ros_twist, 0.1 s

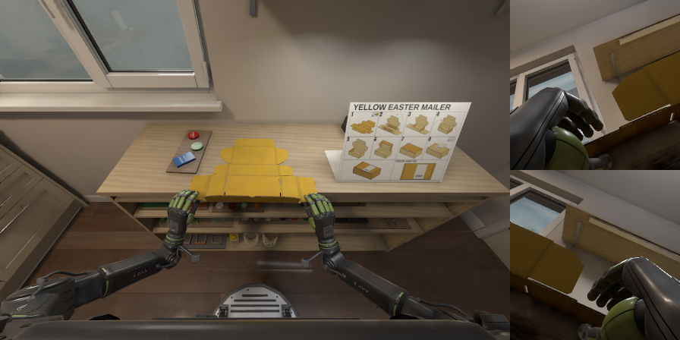R 430 -193 851, 95 32 -1, 1 2 100, 30, tips 15 25 125, 21 70 125, 4 69 125, -12 70 122, -28 72 109. L 445 221 853, 93 -36 1, 1 0 -100, 30, tips 15 -25 124, 21 -69 126, 4 -69 125, -12 -70 122, -28 -72 109. Base. Head 0 49. Camera 99 0 1403, 66 0 -75, 0 -100 0

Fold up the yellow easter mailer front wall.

right_twist: {linear: {x: 0.003, y: -0.003, z: -0.005}, angular: {x: 0.00, y: 0.00, z: 0.00}}
right_gripper: {position: 0.029}
right_thumb: {thumb_x: 0.000, thumb_y: 0.000, thumb_z: 0.000}
right_index: {index_x: 0.000, index_y: 0.000, index_z: 0.000}
right_middle: {middle_x: 0.000, middle_y: 0.000, middle_z: 0.000}
right_ring: {ring_x: 0.000, ring_y: 0.000, ring_z: 0.000}
right_little: {little_x: 0.000, little_y: 0.000, little_z: 0.000}
left_twist: {linear: {x: -0.002, y: 0.001, z: 0.005}, angular: {x: 0.00, y: 0.00, z: 0.00}}
left_gripper: {position: 0.030}
left_thumb: {thumb_x: 0.000, thumb_y: 0.000, thumb_z: 0.000}
left_index: {index_x: 0.000, index_y: 0.000, index_z: 0.000}
left_middle: {middle_x: 0.000, middle_y: 0.000, middle_z: 0.000}
left_ring: {ring_x: 0.000, ring_y: 0.000, ring_z: 0.000}
left_little: {little_x: 0.000, little_y: 0.000, little_z: 0.000}
cmd_vel: {linear: {x: 0.000, y: 0.000}, angular: {z: 0.00}}
head: {pan: 0.00, tilt: 0.00}
